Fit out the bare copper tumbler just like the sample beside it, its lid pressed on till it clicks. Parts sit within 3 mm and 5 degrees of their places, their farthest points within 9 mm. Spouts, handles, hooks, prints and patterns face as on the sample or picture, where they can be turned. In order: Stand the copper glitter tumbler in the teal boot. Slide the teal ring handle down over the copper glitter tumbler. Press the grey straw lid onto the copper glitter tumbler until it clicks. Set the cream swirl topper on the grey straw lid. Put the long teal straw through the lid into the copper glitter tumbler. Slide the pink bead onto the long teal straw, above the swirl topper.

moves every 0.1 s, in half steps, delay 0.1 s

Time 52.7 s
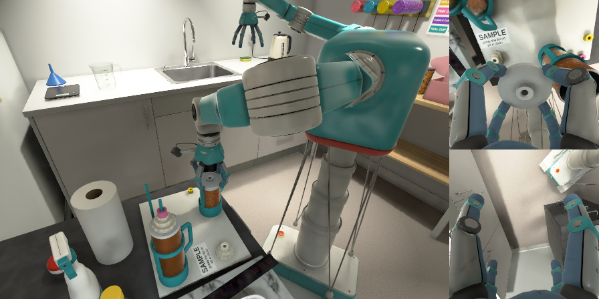C531 R528542546499600500450500414126t500427623i572500623m500572623r428500623e592518564 L490606387499600500415499552064t500540623i539500622m500462622r461500623e518528325

L492458586i456499478r544499478e449534544
L491486580i456499478r544499478e449544548
L493510563i456499478r544499478
L496528539i456499478r544499478
L500534518i456498478r544498478
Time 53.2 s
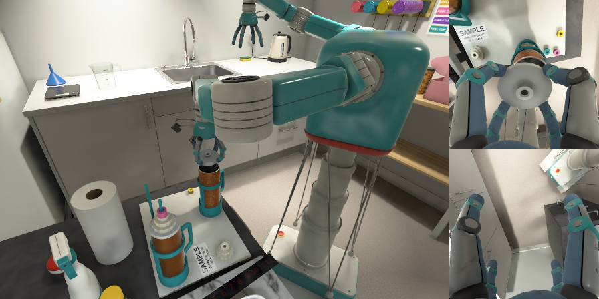C531 R528542546499600500450499414126t500427623i572500623m500572623r428500623e592518564 L487604406500600500415500552064t500540623i539500622m500462622r461500623e507538337

L502522504i456498478r544498478
Li456498478r544498478
Li456498478r544498478
Li456498478r544498478
Li456498478r544498478
Li456498478r544498478
L502498498i456498478r544498478
Li456498478r544498478
Li456498478r544498478
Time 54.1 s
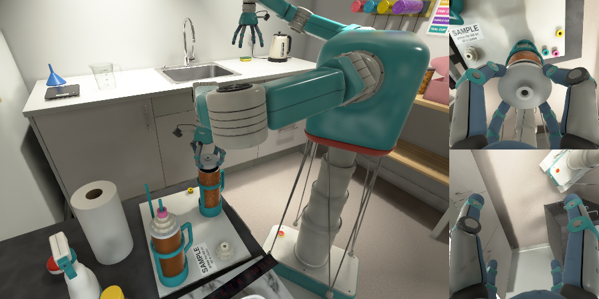C531 R528542546499600500450499414126t500427623i572500623m500572623r428500623e592518564 L488608406499600500415500552064t500540623i539500622m500462622r461500623e506540338

Li456498478r544498478
Li456498478r544498478
Li456498478r544498478
L504500500i456498478r544498478
L506506503i456497478r544497478
L507510505500500502500i456497478r544497478
L504510502i456497478r544497478
L502510500i456497478r544497478
L502512500i456497478r544497478
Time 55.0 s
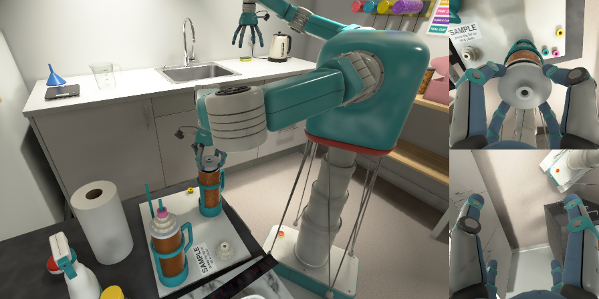C531 R528542546499600500450499414126t500427623i572500623m500572623r428500623e592518564 L488610407498600500415499552064t500540623i539500622m500462622r461500623e506542338

L502514500i456497478r544497478
L502516500i456497478r544497478
L502516500i456497478r544497478
L502520498i456497479r544497479
L502524498i456497478r543497479
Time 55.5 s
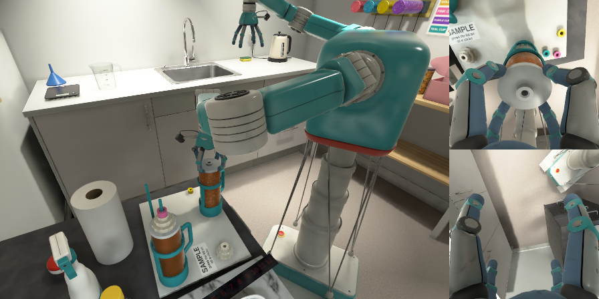C531 R528542546499600500450499414126t500427623i572500623m500572623r428500623e592518564 L488613407498600500415498552064t500540623i539500622m500462622r461500622e506543338

hold
Lt500469488i456500479m500543479
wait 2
L502510498t500483496i475500493m500524493r524500493
L502502498t500500501i499500500m500501500r501500500
L502500498t500501500i501500500m500499500r499500500
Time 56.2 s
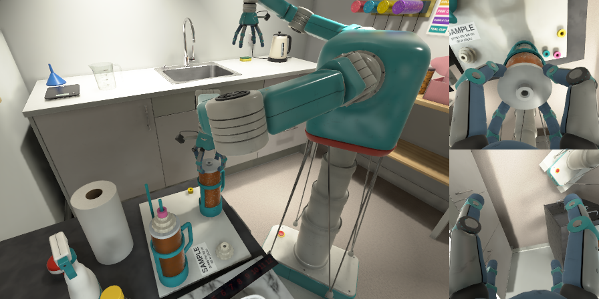C531 R528542546499600500450499414126t500427623i572500623m500572623r428500623e592519564 L488613407498600500414499552065t500541622i539500622m500462622r461500622e506543338

L504496498t500502500i502500500m500498500r498500500
L504478498t500503499i503500500m500498500r497500500
L504458496t500506500i507500501m500492501r493500501
L504442485t500506501
L510442467t500503501
